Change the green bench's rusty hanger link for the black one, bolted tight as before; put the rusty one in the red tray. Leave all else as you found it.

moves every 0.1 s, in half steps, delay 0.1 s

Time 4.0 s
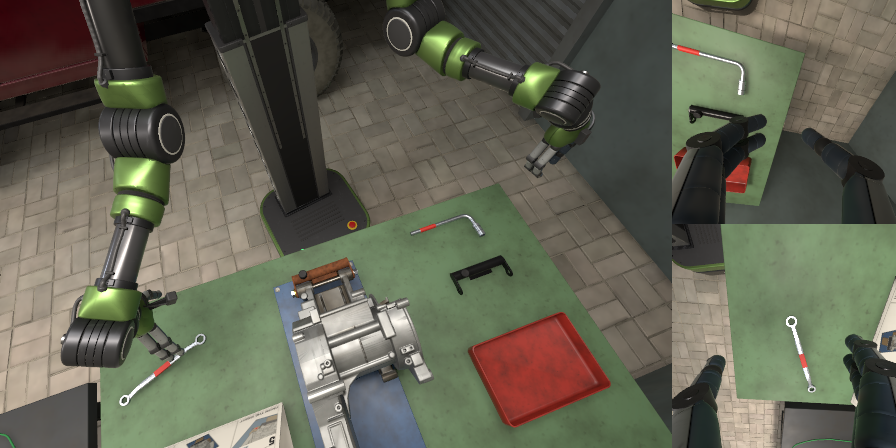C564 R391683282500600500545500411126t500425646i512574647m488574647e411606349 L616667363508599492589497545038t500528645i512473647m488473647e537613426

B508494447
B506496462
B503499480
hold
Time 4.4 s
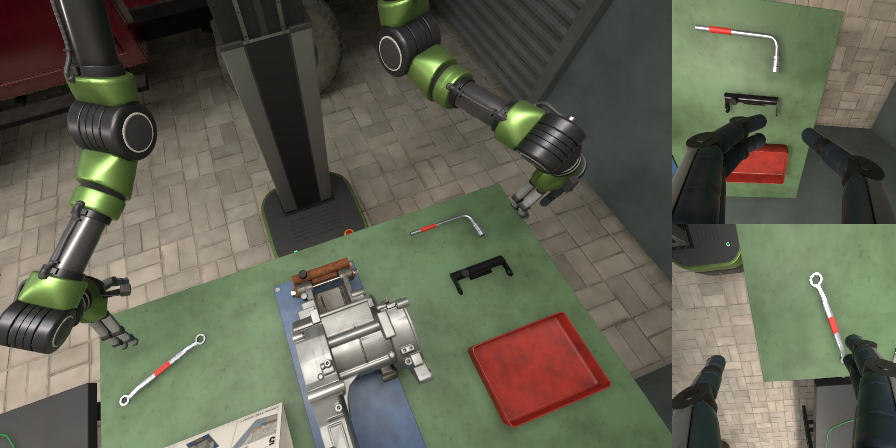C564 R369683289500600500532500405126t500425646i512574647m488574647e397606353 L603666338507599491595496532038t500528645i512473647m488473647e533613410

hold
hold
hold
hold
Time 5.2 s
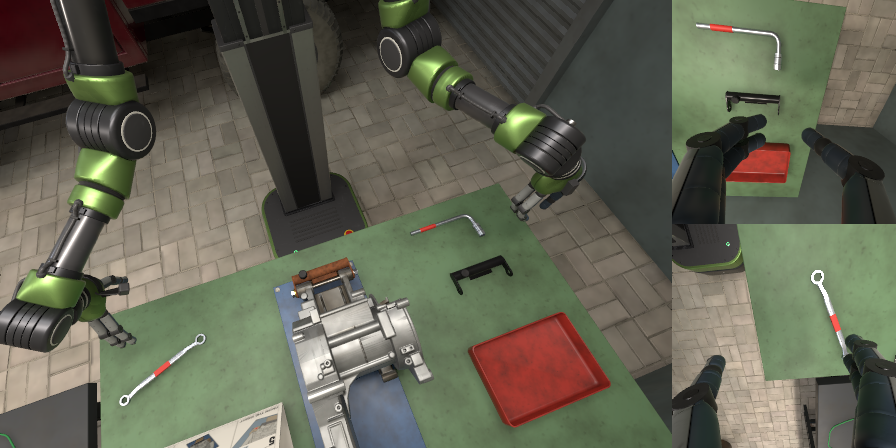C564 R369683289500600500532500405126t500425646i512574647m488574647e397606354 L603667338507599490595496532038t500528645i512473647m488473647e533613408

R501548504e499546496 L501550504e501548497
R501562502e500550494 L501562502e501552497
R501564502e500550492 L500564500e501554497
R501560502e500552494 L500560500e501554497
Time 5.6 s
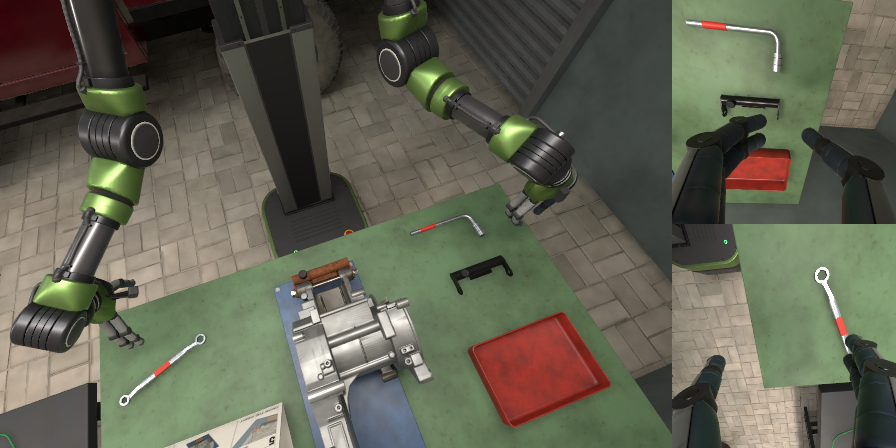C564 R369692289500600500532500405126t500425646i512574647m488574647e397612353 L604675338507599490595497532038t500528645i512473647m488473647e533620408

R501552502e499554498 L499552503e501554497
R501552502e499554498 L499552504e501554497
R501552502e499552496 L499554504e501554497
R499554504e499552496 L501554502e501552497
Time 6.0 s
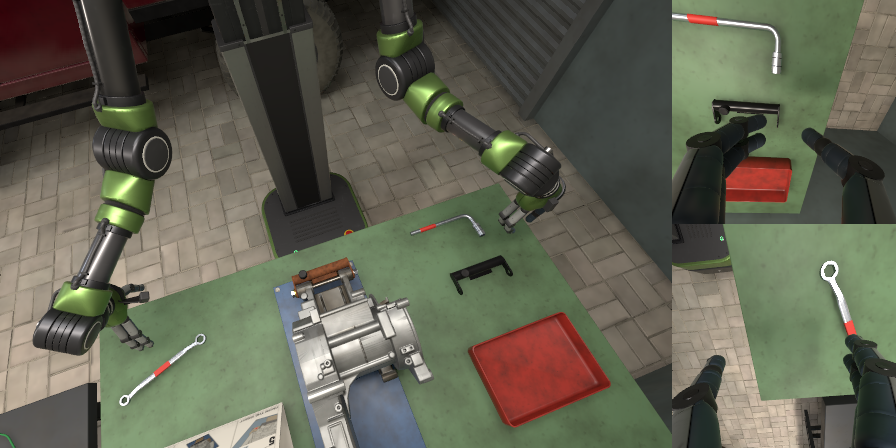C564 R369701289500600500532500405126t500425646i512574647m488574647e397621353 L603685338507599490595497532038t500528645i512473647m488473647e533629408

R499552503e499552496 L501552502e503552497
R499550503e499552498 L501550502e501552497
R501542502e500554500 L501544502e501552497
R501528502e501546502 L499530503e501544497
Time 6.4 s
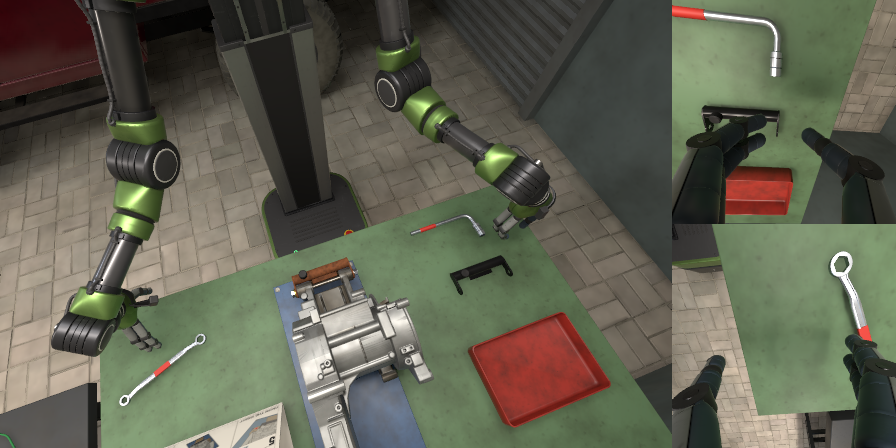C564 R369710289500600500532500405126t500425646i512574647m488574647e397630353 L604694338507599490595497532038t500528645i512473647m488473647e533638408

hold
hold
L501500502
hold
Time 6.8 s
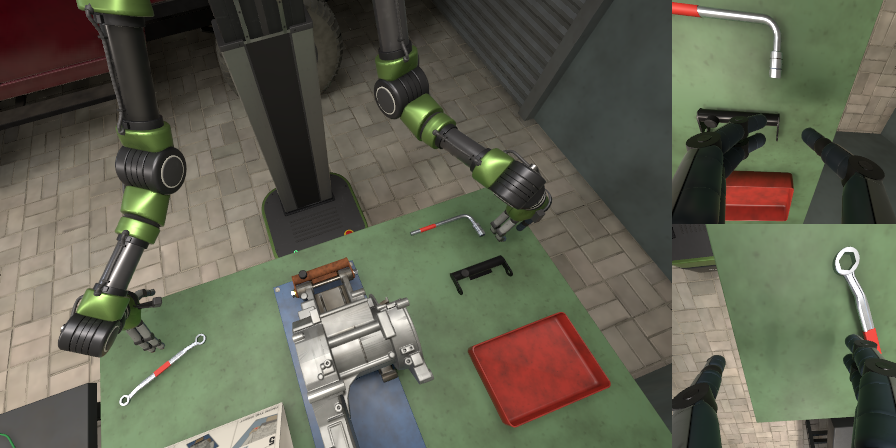C564 R369713289500600500532500405126t500425646i512574647m488574647e397637354 L603697338507599490595497532038t500528645i512473647m488473647e533644408

R501500502
hold
L499502504
L487518519503500503500
L473538540508500506500
L459558557511500507500
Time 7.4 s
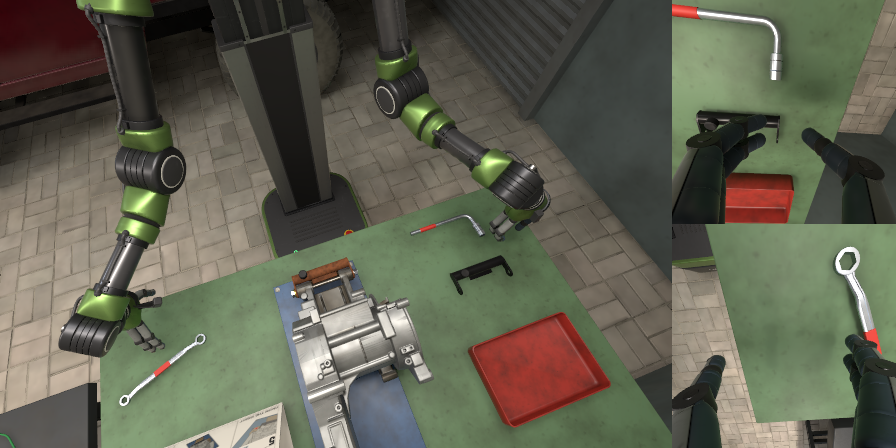C564 R369713289500600500532500405126t500425646i512574647m488574647e397636354 L603698339506599491595497532038t500528645i512473647m488473647e532644409

L454566567513500509500
L456564562511500509500
L463552551509500508500
L477534532506500505500
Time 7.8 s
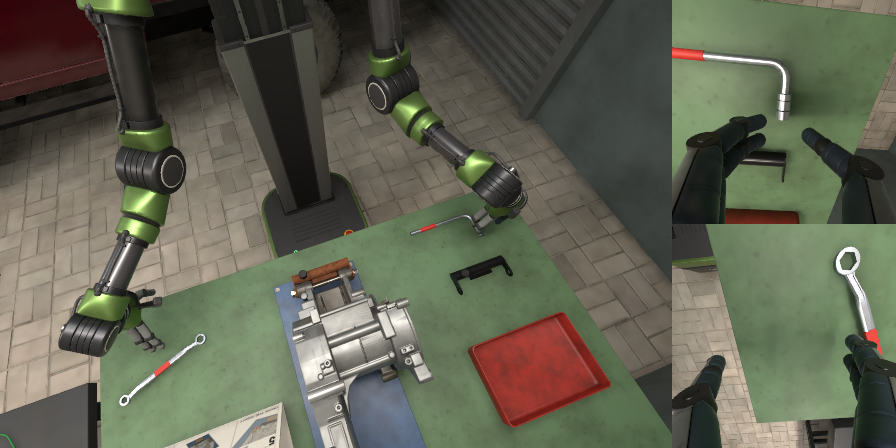C564 R369713289500600500532500405126t500425646i512574647m488574647e397636354 L595709349501600498595499532038t500528645i512473647m488473647e528646415

L489516518
hold
hold
hold
hold
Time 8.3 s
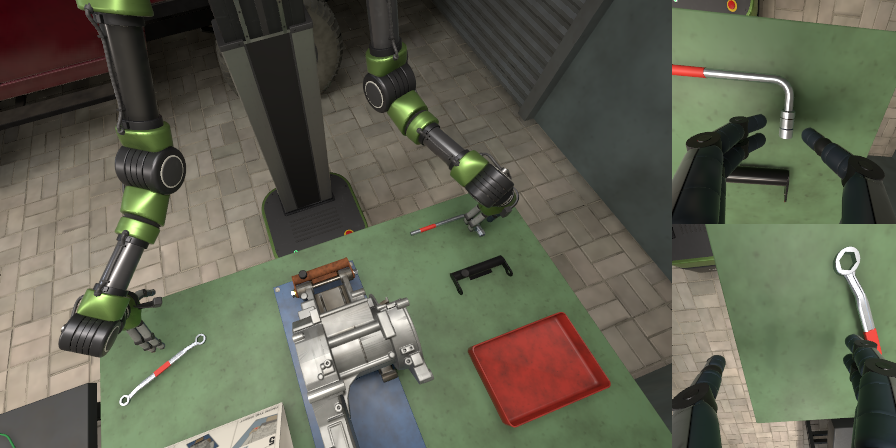C564 R369713289500600500532500405126t500425646i512574647m488574647e397636354 L593712352500600500595500532038t500528645i512473647m488473647e526647417

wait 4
L501512502
L503524503
L505536503
L505540503
L505538503
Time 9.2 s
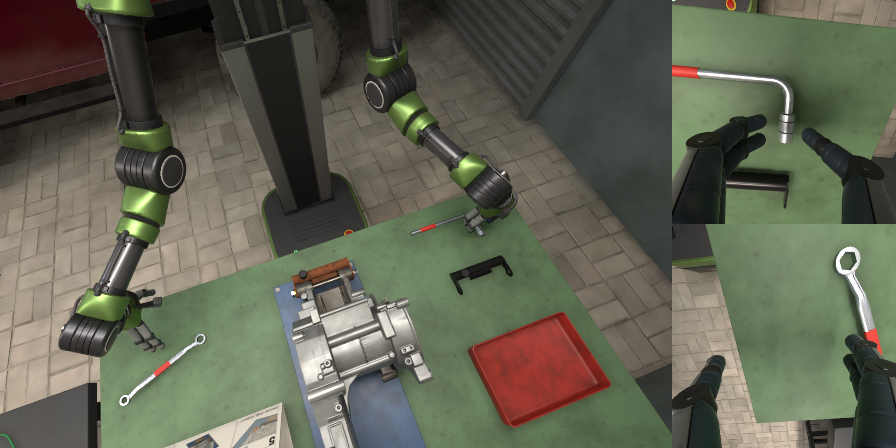C564 R369713289500600500532500405126t500425646i512574647m488574647e397636354 L593715352500600500595500532038t500528645i512473647m488473647e527646417

L503532503
L503526501
L501522502
hold
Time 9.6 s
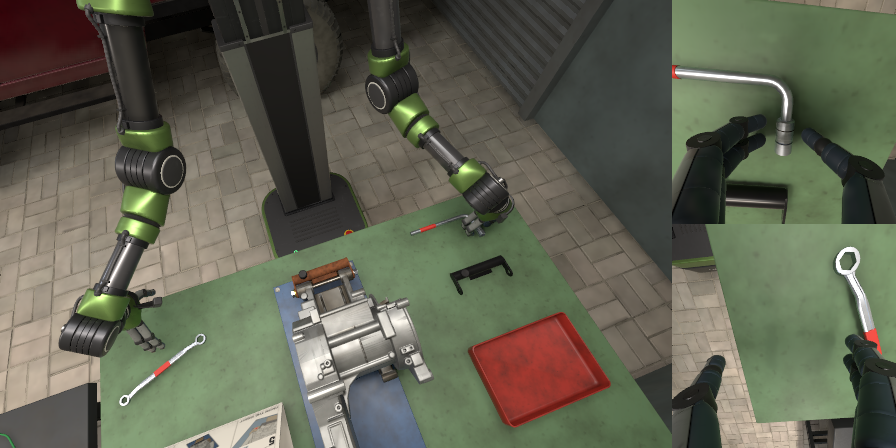C564 R369713289500600500532500405126t500425646i512574647m488574647e397636354 L594721353500600500595500532038t500528645i512473647m488473647e528646415

hold
L499502503
Lt500495500i500506500m500505500
hold
Lm500505500
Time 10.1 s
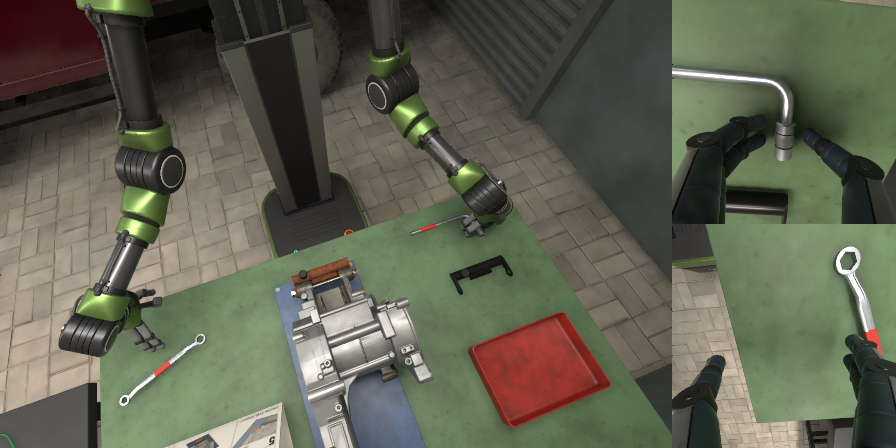C564 R369713289500600500532500405126t500425646i512574647m488574647e397636354 L594722352500600500595500532037t500527645i512473647m488473647e528646415

Lt500497499i500503499m500503499
R501498502 L501502504t500490497i500509498m500509498
Lt500483494i500514496m500514496
Lt500482493i500514495m500514495
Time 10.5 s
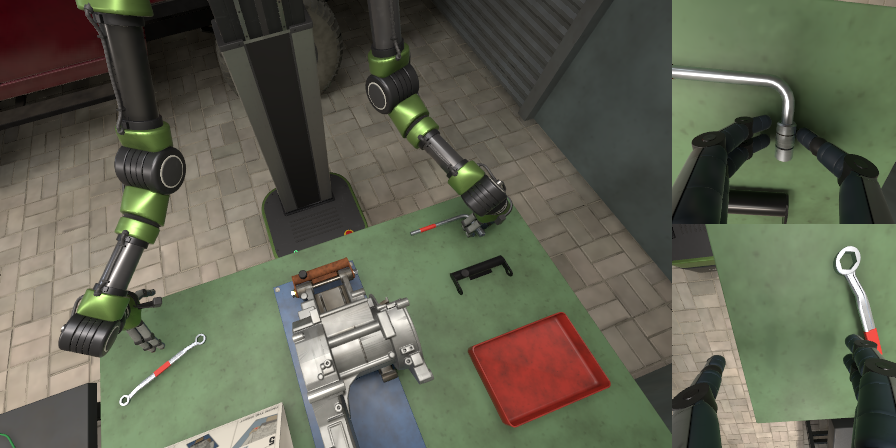C564 R369713289500600500532500405126t500425646i512574647m488574647e397636354 L594723352500600500595500532024t500521644i512479646m488479646e528646415

Li500512496m500511496
Lt500485493i500513495m500512495
Lt500483492i500515494m500514495
Lt500480490i500517493m500516494
Lt500478489i500519492m500518493
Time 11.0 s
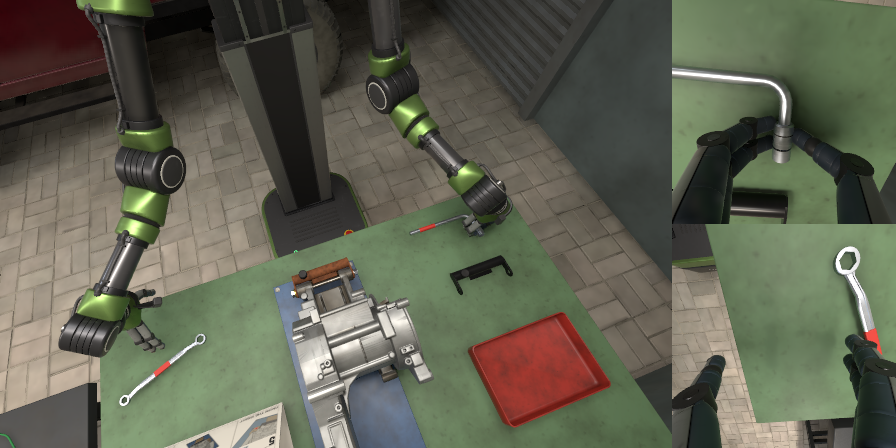C564 R369713289500600500532500405126t500425646i512574647m488574647e397636354 L594723353500600500595500532014t500515643i512484645m488484645e528646415

hold
Li500519492
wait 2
L497496499510500499500
L492494496520502498500
L478490490526512496500
L464488486522524495500
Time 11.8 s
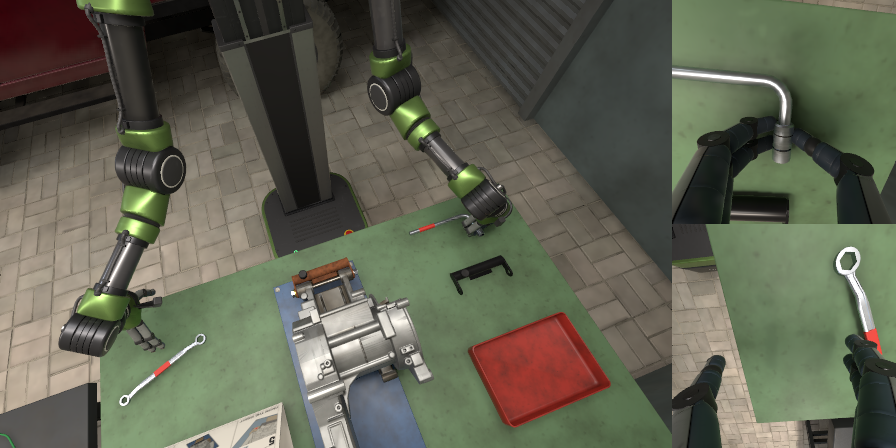C564 R369713289500600500532500405126t500425646i512574647m488574647e397636354 L593723352500600506595498531014t500515643i512484645m488485645e529645413

L453488483513538494500
L445488484506546494500
L437490480502550493500
L432492477500550494500
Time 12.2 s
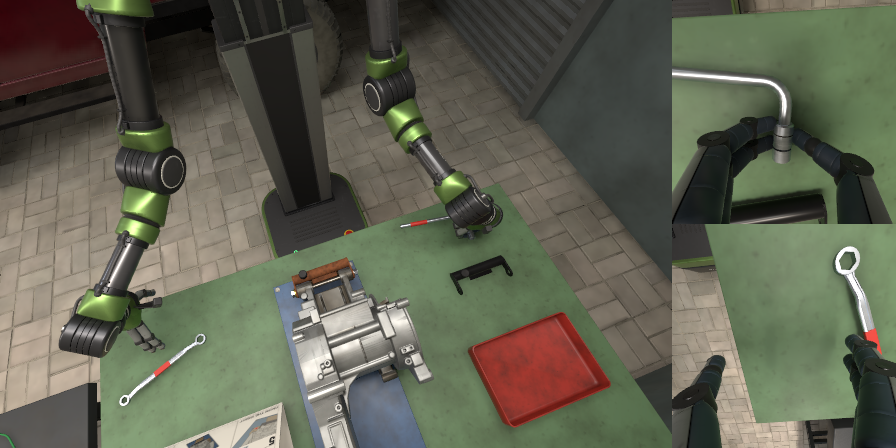C564 R369713289500600500532500405126t500425646i512574647m488574647e397636354 L586721349506599514599493510014t500515643i512484645m488485645e526646413

L427490472499548490500
L425486473497546484500
L422480472495544478500
L422478472493542477500
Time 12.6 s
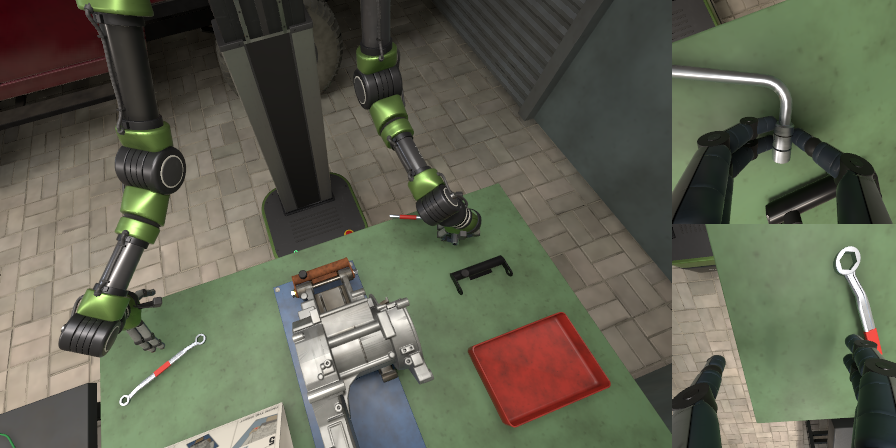C564 R369713289500600500532500405126t500425646i512574647m488574647e397636354 L574719345516598510598486483014t500515643i512484645m488485645e519648420

L422478472491540478500
L423478474491540478500
L423480474492540480500
L425480473490538482500
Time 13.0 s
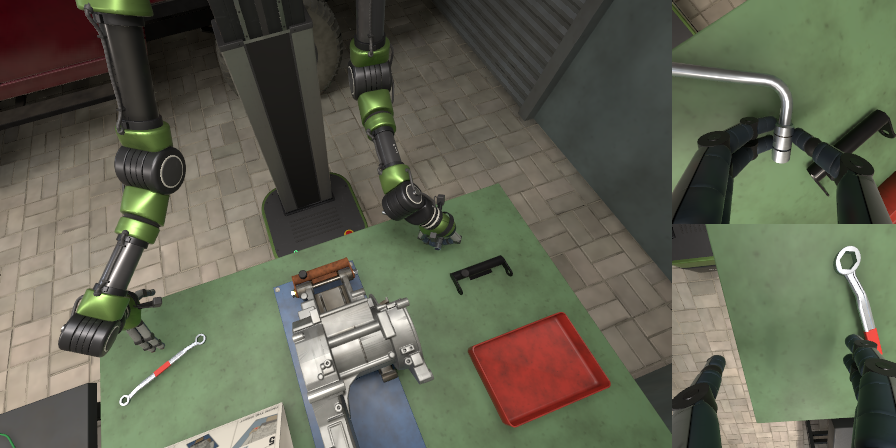C564 R369713289500600500532500405126t500425646i512574647m488574647e397636354 L561715340531595501588472462014t500515643i512484645m488484645e515649428

L425478473488538483500
L425480473489536485500
L425478473490538486500
L426478471488538489500
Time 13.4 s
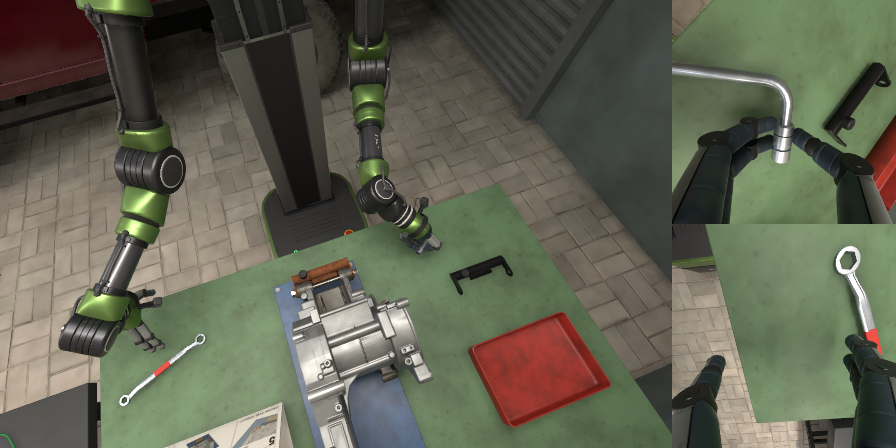C564 R369713289500600500532500405126t500425646i512574647m488574647e397636353 L549712334539591488574461445014t500515643i512484645m488484645e514649435

L426478471489538491500
L428478470489540493500
L429476472489542493500
L430474471490544495500
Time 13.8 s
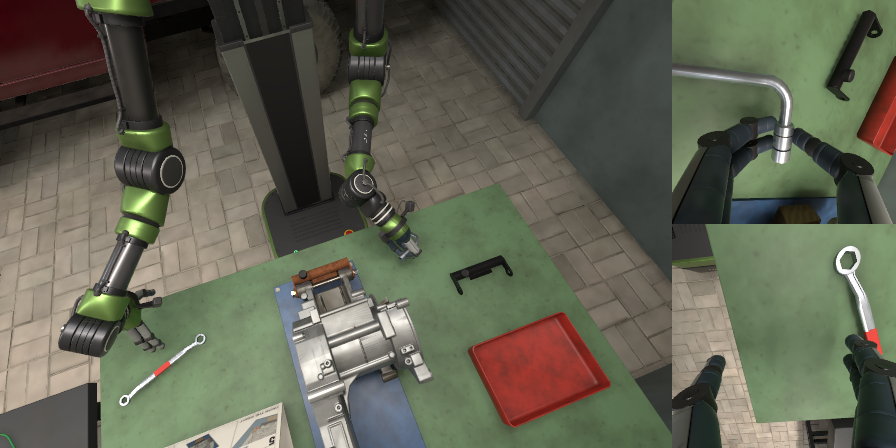C564 R369713289500600500532500405126t500425646i512574647m488574647e397636353 L536709329540588474558454433014t500515643i512484645m488484645e514649439

L430476471492544496500
L432478471495546497500
L434484470498542501500
L439488473501534502500
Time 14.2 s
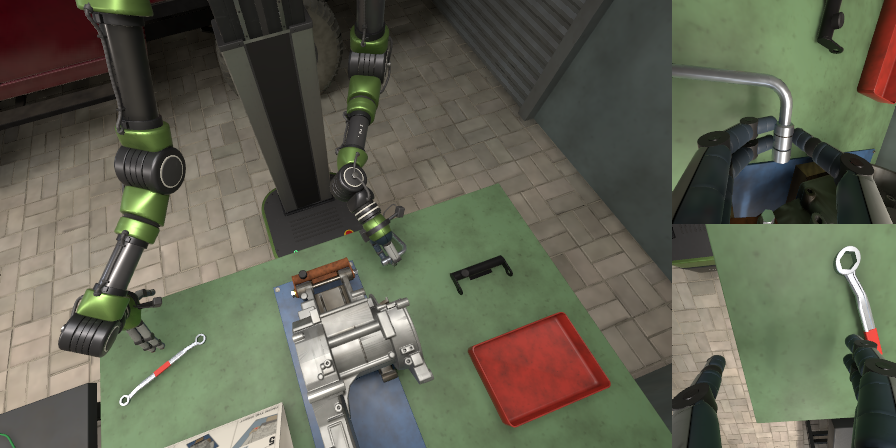C564 R369713289500600500532500405126t500425646i512574647m488574647e397636353 L524705323534586461538450422014t500515643i512484645m488484645e515649442

L447494479501522502500
L457496484
L475498493
hold
